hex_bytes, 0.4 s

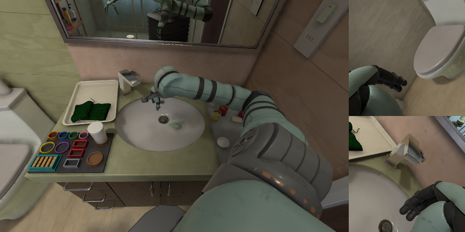R -46 446 454, -2 100 -1, -34 0 94, 31, tips 13 17 105, 18 61 105, 3 61 105. L -486 462 -69, 0 100 0, 97 0 -24, 81, tips 13 10 103, 18 -89 104, 3 -90 105. Base. Head -46 45. Camera 600, 5 75 66, 100 -7 0

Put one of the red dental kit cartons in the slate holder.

3417D682C7E97F1B14A078008008008008168008007F18008048027FE800800800000800800800800800800800800800800800800800800
